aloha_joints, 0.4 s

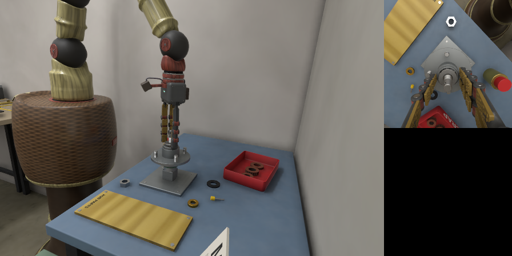R joints 33 17 30 98 0 36 -56, 479 -290 149, 0 0 -100, -38 92 0, 51. Torso joints 288. Base. Camera 522 -939 378, 3 96 -28, 100 -2 6
[0.576, 0.289, 0.519, 1.705, 0.000, 0.628, -0.971, 0.39, 0.288, 0.000, 0.000, 0.000]

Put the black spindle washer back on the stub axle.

[0.564, 0.235, 0.451, 1.681, 0.001, 0.774, -0.985, 0.42, 0.288, 0.000, 0.000, 0.000]
